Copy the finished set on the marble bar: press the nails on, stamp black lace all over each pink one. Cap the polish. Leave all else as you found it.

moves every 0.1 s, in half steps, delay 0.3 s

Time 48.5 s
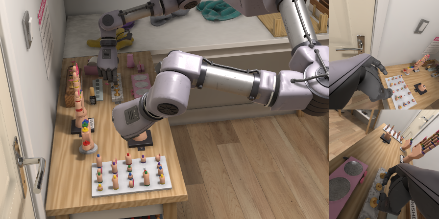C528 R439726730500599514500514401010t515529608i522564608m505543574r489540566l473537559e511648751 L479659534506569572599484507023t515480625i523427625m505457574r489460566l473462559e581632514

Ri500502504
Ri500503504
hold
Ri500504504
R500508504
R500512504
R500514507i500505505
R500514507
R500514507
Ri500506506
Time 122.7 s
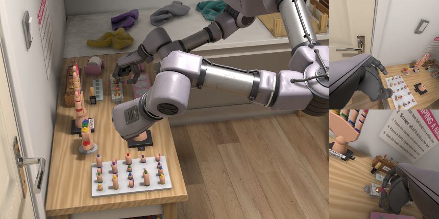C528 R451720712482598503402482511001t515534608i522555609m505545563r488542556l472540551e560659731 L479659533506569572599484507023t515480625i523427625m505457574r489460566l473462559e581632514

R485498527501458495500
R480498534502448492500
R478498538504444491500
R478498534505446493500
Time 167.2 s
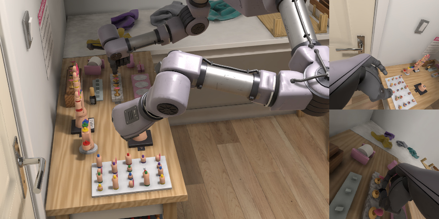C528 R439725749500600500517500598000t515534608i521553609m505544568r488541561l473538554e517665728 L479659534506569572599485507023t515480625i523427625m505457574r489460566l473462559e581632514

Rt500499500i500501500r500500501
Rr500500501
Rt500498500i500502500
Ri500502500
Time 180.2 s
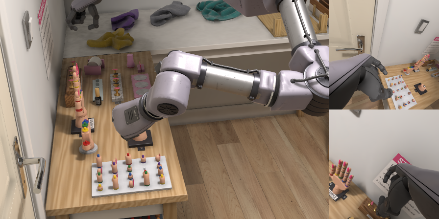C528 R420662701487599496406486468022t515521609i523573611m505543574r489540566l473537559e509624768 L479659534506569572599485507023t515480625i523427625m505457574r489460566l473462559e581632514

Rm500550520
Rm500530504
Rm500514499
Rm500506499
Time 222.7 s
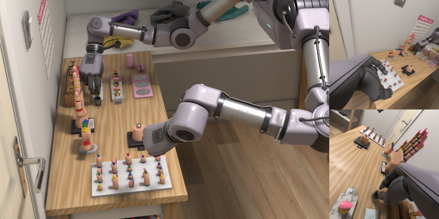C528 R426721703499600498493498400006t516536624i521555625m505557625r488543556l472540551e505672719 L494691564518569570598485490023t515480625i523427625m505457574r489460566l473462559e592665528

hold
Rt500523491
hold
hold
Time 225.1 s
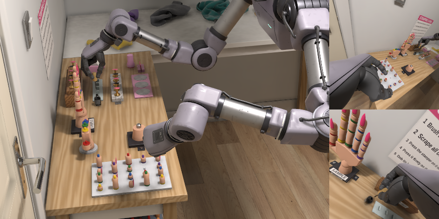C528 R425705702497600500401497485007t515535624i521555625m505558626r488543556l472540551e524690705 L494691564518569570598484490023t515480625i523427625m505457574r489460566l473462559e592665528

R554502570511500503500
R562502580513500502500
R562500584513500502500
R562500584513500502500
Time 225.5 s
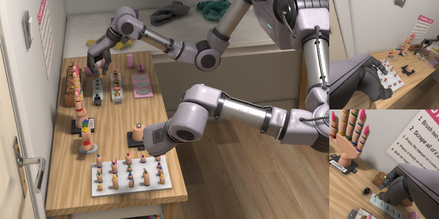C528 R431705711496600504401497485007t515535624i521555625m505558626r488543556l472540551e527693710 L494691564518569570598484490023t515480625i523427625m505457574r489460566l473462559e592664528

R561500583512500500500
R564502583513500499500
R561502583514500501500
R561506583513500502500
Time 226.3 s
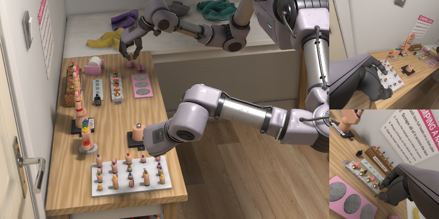C528 R457706746493597523401497484007t515535624i521555625m505558626r488543556l472540551e555693753 L494691564518569570598484490023t515480625i523427625m505457574r489460566l473462559e592664528

R519544521507500500500
R508522509
hold
hold
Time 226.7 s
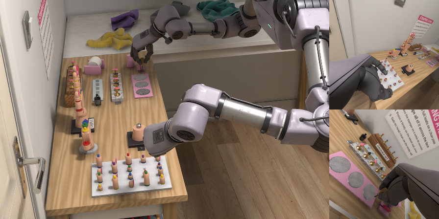C528 R465716757492595531401497484007t515535624i521555625m505558626r488543556l472540551e570684768 L494691564518569570598484490023t515480625i523427625m505457574r489460566l473462559e592665528

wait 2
R499510498
R499518494
R499518487
R502512483
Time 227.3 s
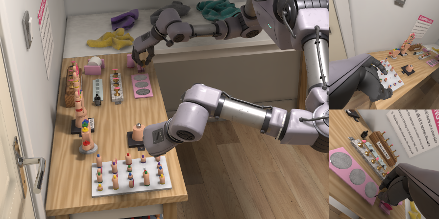C528 R466718758492594532401497484007t515535624i521555625m505558626r488543556l472540551e572685768 L494691564518569570598484490023t515480625i523427625m505457574r489460566l473462559e592665528

R504506479
R505504476
R504502475
R503498477
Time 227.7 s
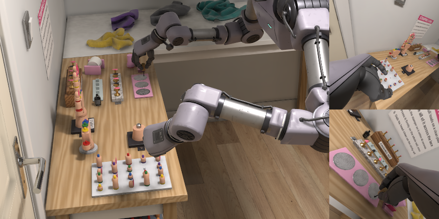C528 R466721756492594532401497484006t515535624i521555625m505558626r488543556l472540551e572689763 L494691564518569570598484490023t515480625i523427625m505457574r489460566l473462559e592665528

R503488485
R502476492t503518494
R500468496t503517494
R499466494
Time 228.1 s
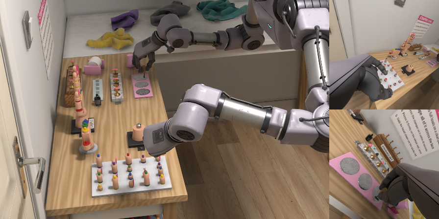C528 R467721751492594532401497484006t515535624i521555625m505558626r488543556l472540551e572693756 L494691564518569570598484490023t515480625i523427625m505457574r489460566l473462559e592665528

R500480496t502517494
hold
hold
hold
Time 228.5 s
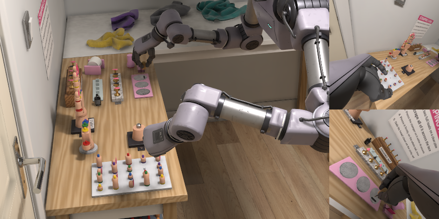C528 R467716749492594532401497484006t515535624i521555625m505557626r488543556l472540551e570693757 L494691564518569570598484490023t515480625i523427625m505457574r489460566l473462559e592665528

hold
R493484492498500501500
R482470480496500500500
R461458460490500499500
R446456441486500496500
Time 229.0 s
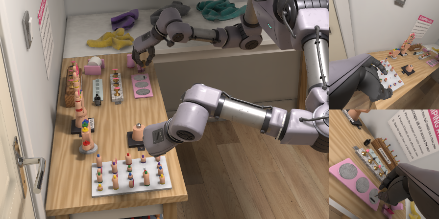C528 R467715749492594532401497484006t516535624i521555625m505557626r488543556l472540551e570693757 L494691564518569570598484490023t515480625i523427625m505457574r489460566l473462559e592665528

R435470431485500497500
R429488425486500499500
R427498422486500499500
R428498419487500498500
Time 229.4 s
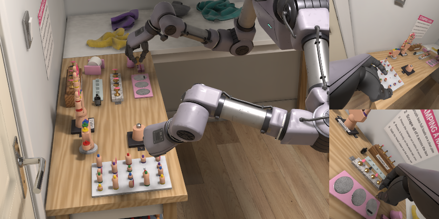C528 R460707741493596526401497484006t516535624i521555625m505557626r488543556l472540551e558697747 L494691564518569570598484490023t515480625i523427625m505457574r489460566l473462559e592665528

R426498420487500498500
R427500422486500499500
R429500425486500499500t501518493
R434500429486500499500t501521492i499490496m500488494
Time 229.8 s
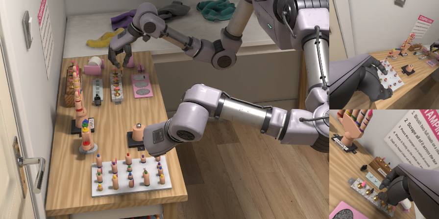C528 R445706724494599515401497485006t516535624i521555625m505557626r488543556l472540551e541699724 L494691564518569570598484490023t515480625i523427625m505457574r489460566l473462559e592665528

R446498441488500500500t501523491i499489496m500487494
R463500459493500500500t502524490i499489495m500486493
R485500481
Rt501517494i499493497m500489495
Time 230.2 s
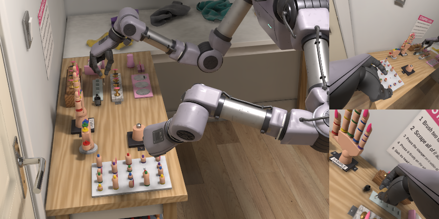C528 R430706708496600505401497485006t515535624i521555625m505558626r488543556l472540551e528693708 L494691564518569570598484490023t515480625i523427625m505457574r489460566l473462559e592665528

hold
hold
hold
R499514503497500499500
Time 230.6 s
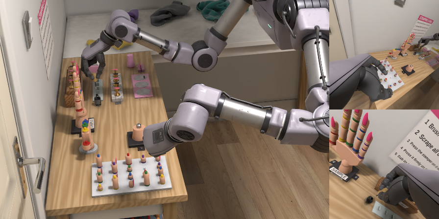C528 R426705702497600502401497485006t515535624i521555625m505558626r488543556l472540551e524690704 L494691564518569570598484490023t515480625i523427625m505457574r489460566l473462559e592665528

R499530503
R499546503
R500554500
R500550500
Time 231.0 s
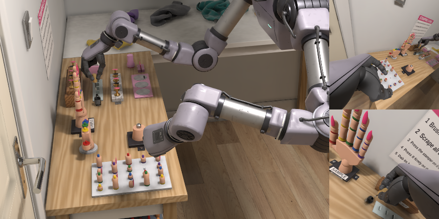C528 R425707702497600501401497485006t515535624i521555625m505558626r488543556l472540551e525691705 L494691564518569570598484490023t515480625i523427625m505457574r489460566l473462559e592665528

R500536500
R500502500
R501468502
R508444514
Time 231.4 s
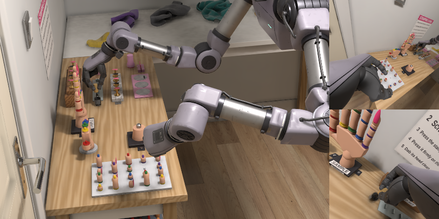C528 R425717702497600501401497485006t515535624i521555625m505558626r488543556l472540551e527693705 L494691564518569570598484490023t515480625i523427625m505457574r489460566l473462559e592665528

R520444530504500500500
R541464555509500499500
R557488576512500500500t502519493i499492497m500488494
R565500589513500502500
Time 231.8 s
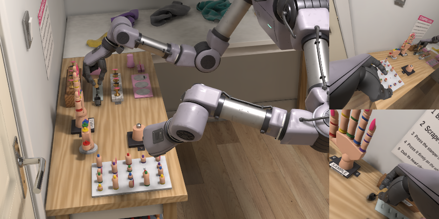C528 R426710704496600501401497485006t515535624i521555625m505558626r488543556l472540551e527692706 L494691564518569570598485490023t515480625i523427625m505457574r489460566l473462559e592665528

R565502589513500502500t502521493i499491497m500487494
R565500589514500501500t502518493i499492497m500488494
R566500591514500501500t502517494i500493497
R563502590513500502500m500489495
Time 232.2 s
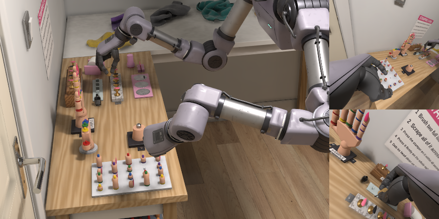C528 R438708720495599509401496485006t515535624i521555625m505558626r488543556l472540551e534696718 L494691564518569570598484490023t515480625i523427625m505457574r489460566l473462559e592665528

R564504592513500502500
R564516588514500501500
R559530579514500501500
R546550561512500500500
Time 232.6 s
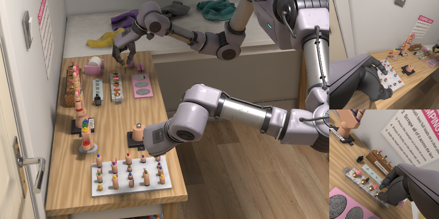C528 R452708740493598519401496485006t515535624i521555625m505558626r488543556l472540551e549697741 L494691564518569570598484490023t515480625i523427625m505457574r489460566l473462559e592664528

R533562541510500501500
R519554517
R509534495503500501500
R503516482
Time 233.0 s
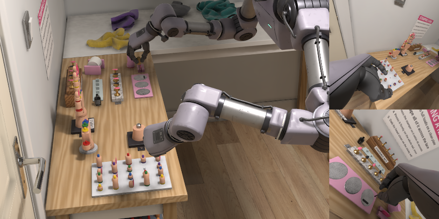C528 R463715756493596529401497484006t515535624i521555625m505558626r488543556l472540551e566687765 L494691564518569570598484490023t515480625i523427625m505457574r489460566l473462559e592664528

R502504476
R504502475t501517494
R504498475
R498480480497500499500
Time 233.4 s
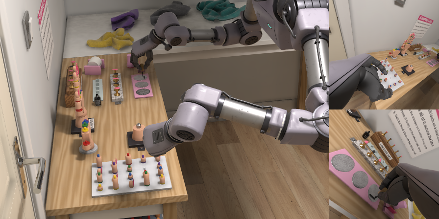C528 R465722755492595531401497484006t515535624i521555625m505558626r488543556l472540551e570689762 L494691564518569570598485490023t515480625i523427625m505457574r489460566l473462559e592665528

R491460484t501519493i499492497m500488494
R474434475492500498500t501517494i500493498m500489495
R459424457487500498500
R443442436485500497500t501518493i499492497m500488494
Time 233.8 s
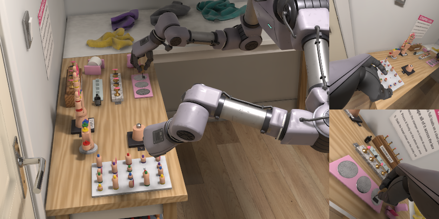C528 R465719750492595530401497484006t515535624i521555625m505558626r488543556l472540551e570693756 L494691564518569570598484490023t515480625i523427625m505457574r489460566l473462559e592665528

R434472420485500497500t501517494i500493497
R427490413485500497500
R425496409485500497500m500489495
R425498414486500499500
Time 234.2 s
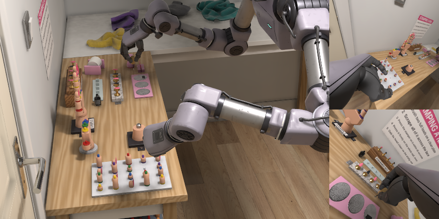C528 R456706740494598521401497485006t515535624i521555625m505558626r488543556l472540551e556695749 L494691564518569570598484490023t515480625i523427625m505457574r489460566l473462559e592665528

R426498416486500499500
R427500413486500499500t501518493m500488494
R428500415486500499500t502521492i499491497m500487493
R443500433488500500500t502523491i499490497m500486493
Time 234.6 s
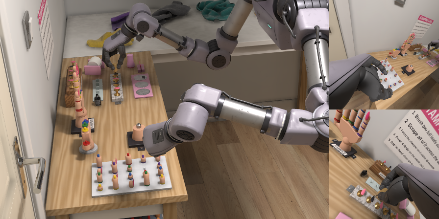C528 R440706720496599510401497485006t515535624i521555625m505558626r488543556l472540551e538697723 L494691564518569570598484490023t515480625i523427625m505457574r489460566l473462559e592665528

R461500456493500500500t502524490i499489496m500485492
R481500479
Rt501517494i500494497m500489494
hold
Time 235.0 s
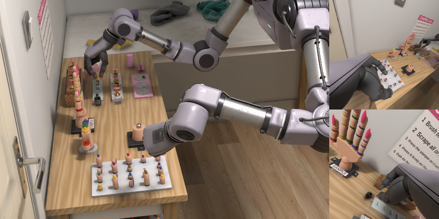C528 R427705704497600501401497485006t515535624i521555625m505557626r488543556l472540551e526692707 L494691564518569570598485490023t515480625i523427625m505457574r489460566l473462559e592665528

Rm500489495
hold
hold
hold
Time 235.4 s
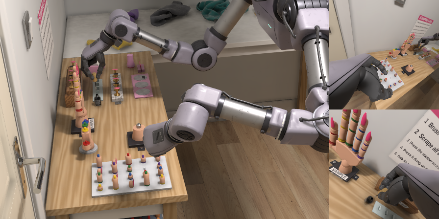C528 R425705702497600500401497485006t515535624i521555625m505558625r488543556l472540551e524690705 L494691564518569570598484490023t515480625i523427625m505457574r489460566l473462559e592665528

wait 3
R501514502
R500530500
R502546499502500499500
R502554499
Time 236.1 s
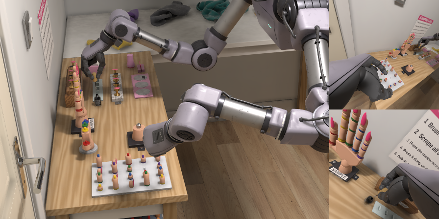C528 R425705702497600500401497485006t515535624i521555625m505558626r488543556l472540551e524690705 L494691564518569570598484490023t515480625i523427625m505457574r489460566l473462559e592665528

R500550500
R500536500
R500500500
R503466501
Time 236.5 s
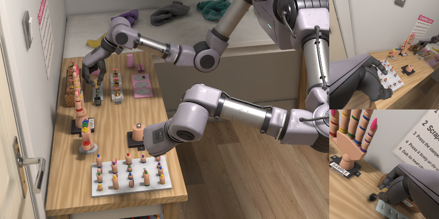C528 R426714702498600501401498485006t515535624i521555625m505558626r488543556l472540551e527692705 L494691564518569570598484490023t515480625i523427625m505457574r489460566l473462559e592665528

R512444514504500502500
R530446529505500501500
R557468551510500501500t501518494i500493498m500487494
R577488566514500501500t501520493i499491497m500486493
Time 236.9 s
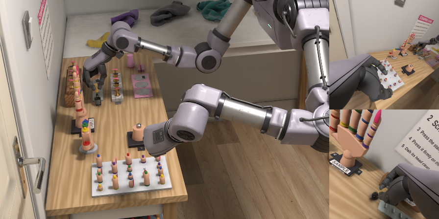C528 R426715702497600501401498485006t515535624i521555625m505558626r488543556l472540551e527692705 L494691564518569570598484490023t515480625i523427625m505457574r489460566l473462559e592665528

R587500575516500500500t502522491m500485492
R588502577516500500500t502524490i499490496
R585502576517500502500m500485492
R585504576517500502500t502523491
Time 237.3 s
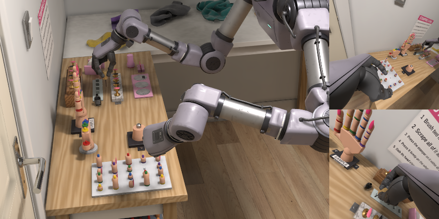C528 R436707712495600508401497485006t515535624i521555625m505558626r488543556l472540551e534696712 L494691564518569570598484490023t515480625i523427625m505457574r489460566l473462559e592665528

R586520573517500502500
R578538568517500502500
R561554550514500501500t501517494i500494498m500488494
R539560531512500500500t501516494
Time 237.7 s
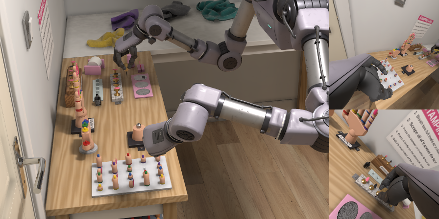C528 R454708729494598520401497484006t515536624i521555625m505558626r488543556l472540551e551701729 L494691564518569570598484490023t515480625i523427625m505457574r489460566l473462559e592664528

R521550509
R508530491
R502514480
R501504474
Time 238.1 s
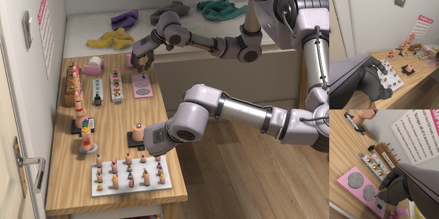C528 R467718741493595531401497484006t515535624i521555625m505558626r488543556l472540551e569700742 L494691564518569570598484490023t515480625i523427625m505457574r489460566l473462559e592665528

R503502473
R504500475
R500484484
R494466490497500499500
